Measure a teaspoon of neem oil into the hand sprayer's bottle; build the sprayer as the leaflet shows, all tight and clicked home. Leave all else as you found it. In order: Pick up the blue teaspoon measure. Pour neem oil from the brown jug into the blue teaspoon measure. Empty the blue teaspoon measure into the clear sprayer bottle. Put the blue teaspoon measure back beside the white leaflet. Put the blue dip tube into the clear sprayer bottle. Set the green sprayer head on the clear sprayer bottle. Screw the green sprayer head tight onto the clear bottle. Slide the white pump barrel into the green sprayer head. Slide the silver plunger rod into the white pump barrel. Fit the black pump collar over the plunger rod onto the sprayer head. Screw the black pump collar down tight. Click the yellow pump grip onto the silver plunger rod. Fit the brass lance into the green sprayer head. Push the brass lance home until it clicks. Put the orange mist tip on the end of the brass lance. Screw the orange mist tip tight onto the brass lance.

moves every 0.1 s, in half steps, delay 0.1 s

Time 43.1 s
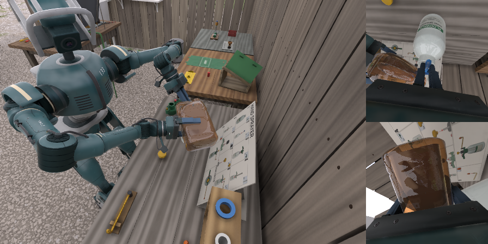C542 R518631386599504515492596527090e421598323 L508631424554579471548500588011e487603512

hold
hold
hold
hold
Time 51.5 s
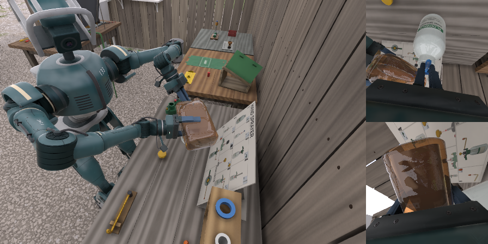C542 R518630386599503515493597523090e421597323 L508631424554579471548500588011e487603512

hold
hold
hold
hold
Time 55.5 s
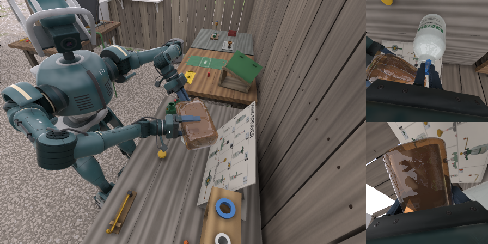C542 R517630386599503515494597522090e421597324 L508631424554579471548500588011e487603512

hold
hold
R500492500
R500492500499500499500
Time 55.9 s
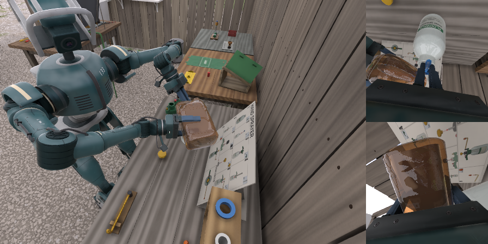C542 R517630386599503515494597522090e421597324 L508631424554579471548500588011e487603512

hold
R497494500500500497500
hold
hold
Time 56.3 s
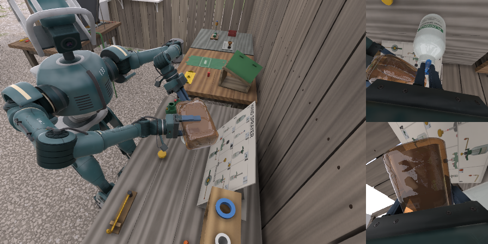C542 R518629386599503515494598521090e421596324 L508631424554579471548500588011e487603512

hold
hold
hold
hold
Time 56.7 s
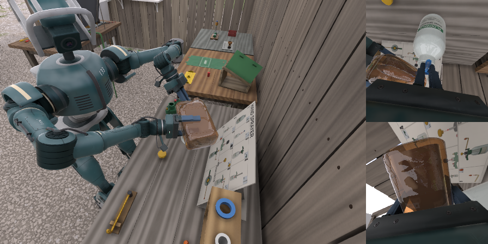C542 R517629386599503515494598521090e421596324 L508631424554579471548500588011e487603512

hold
hold
hold
hold
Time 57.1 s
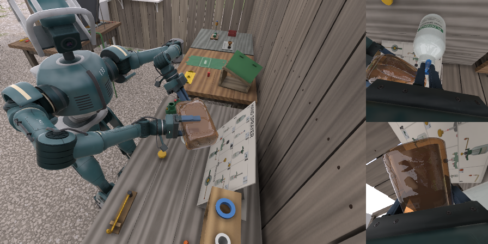C542 R517629386599503515494598521090e421596324 L508631424554579471548500588011e487603512

hold
hold
hold
hold
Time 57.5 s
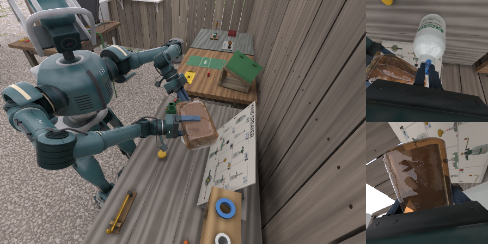C542 R517629386599503515494598521090e421596324 L508631424554579471548500588011e487603512

hold
hold
hold
hold
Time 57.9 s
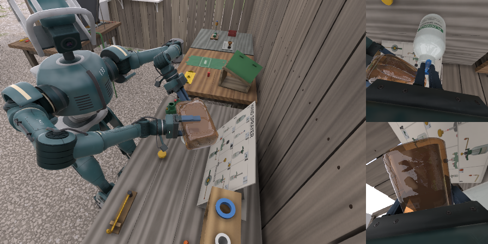C542 R517629386599503515494598521090e421596324 L508631424554579471548500588011e487603512

hold
hold
hold
hold
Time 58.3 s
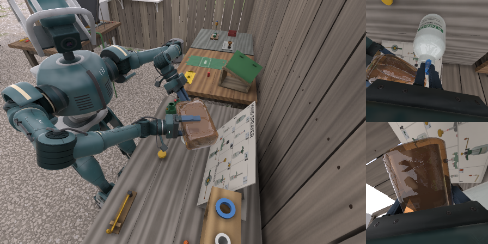C542 R517629386599503515494598521090e421596324 L508631424554579471548500588011e487603512

hold
hold
hold
hold
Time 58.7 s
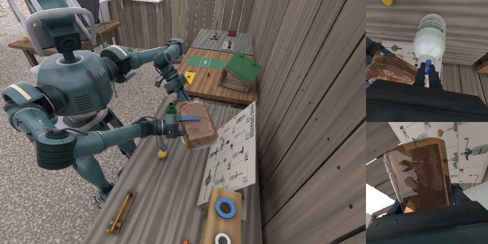C542 R517629386599503515494598521090e421596324 L508631424554579471548500588011e487603512

hold
hold
hold
hold
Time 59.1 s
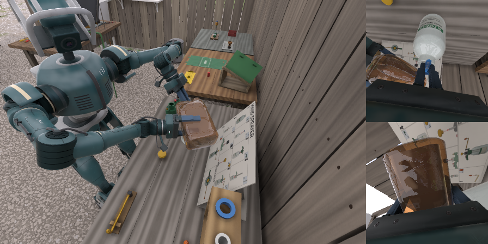C542 R517629386599503515494598521090e421596324 L508631424554579471548500588011e487603512

hold
hold
R500494500499500499500
hold
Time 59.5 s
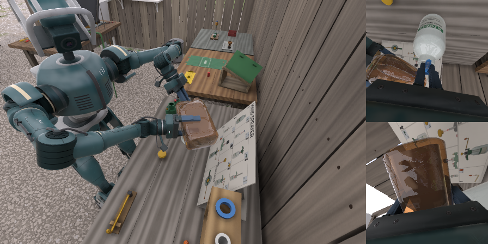C542 R517629386599503515494598521090e421596324 L508631424554579471548500588011e487603512

R499494501500500497500
hold
hold
hold
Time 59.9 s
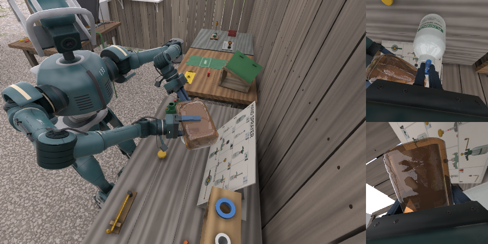C542 R518629386599503515494598521090e421596324 L508631424554579471548500588011e487603512

hold
hold
hold
hold
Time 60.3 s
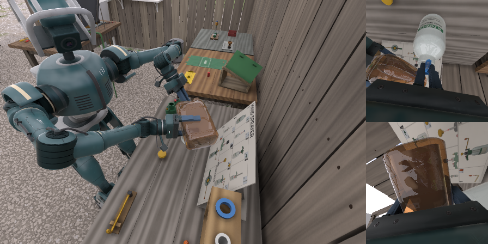C542 R518629386599503515494598521090e421596324 L508631424554579471548500588011e487603512

hold
hold
hold
hold
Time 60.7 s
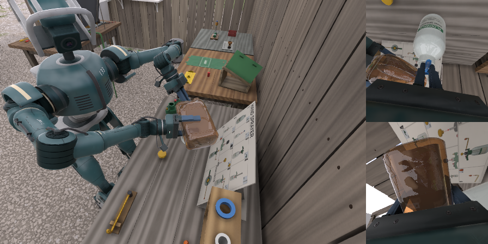C542 R518629386599503515494598521090e421596324 L508631424554579471548500588011e487603512

hold
hold
hold
hold
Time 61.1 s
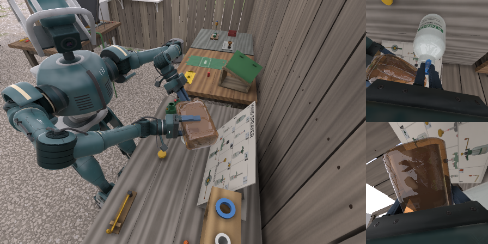C542 R518629386599503515494598521090e421596324 L508631424554579471548500588011e487603512

hold
hold
hold
hold
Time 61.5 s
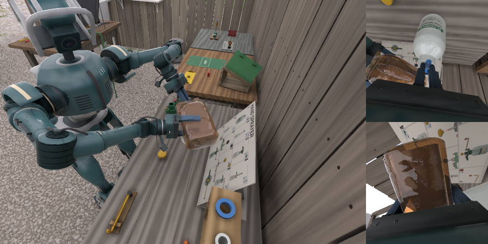C542 R518629386599503515494598521090e421596324 L508631424554579471548500588011e487603512

hold
hold
hold
hold
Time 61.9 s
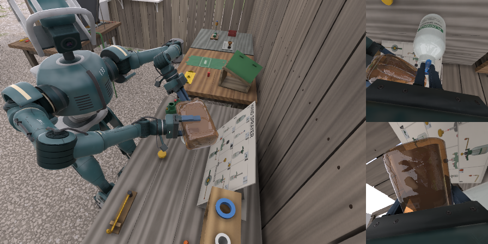C542 R518629386599503515494598521090e421596324 L508631424554579471548500588011e487603512

hold
hold
hold
hold
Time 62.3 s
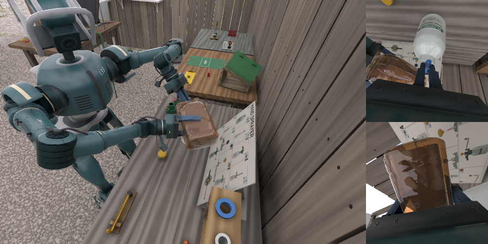C542 R518629386599503515494598521090e421596324 L508631424554579471548500588011e487603512

hold
hold
hold
hold
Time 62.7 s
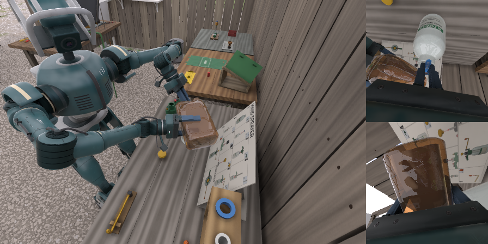C542 R518629386599503515494598521090e421596324 L508631424554579471548500588011e487603512

R499500501506500500500
R499506501510500501500
R499508501511500502500
R499508501510500501500
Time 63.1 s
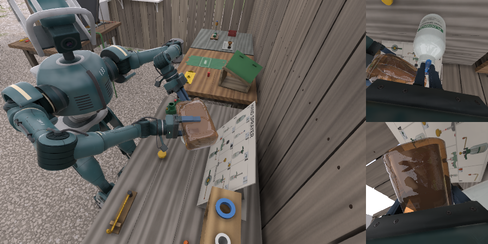C542 R518630386599503515493597524090e421598323 L508631424554579471548500588011e487603512

R499508501510500501500
R499506501508500500500
R499500501
R497496503501500499500
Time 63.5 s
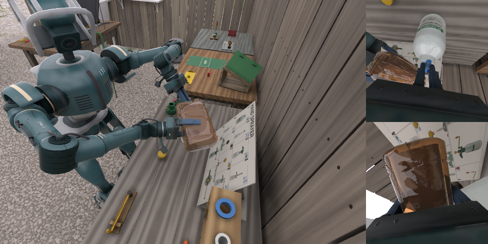C542 R518633386599504515491595531090e421600323 L508631424554579471548500588011e487603512

R499494501501500499500
hold
hold
hold
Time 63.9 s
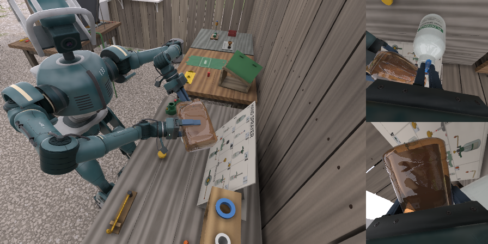C542 R518633386599505515491594532090e421601323 L508631424554579471548500588011e487603512

hold
hold
hold
hold
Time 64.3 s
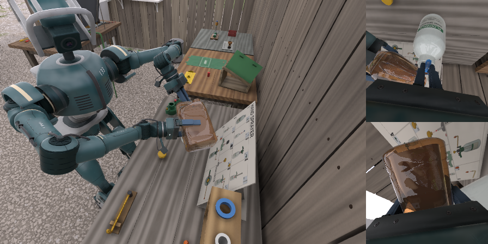C542 R518633386599505515491594532090e421601323 L508631424554579471548500588011e487603512

hold
R497496500504500498500
R497498500508500500500
R499502499513500501500
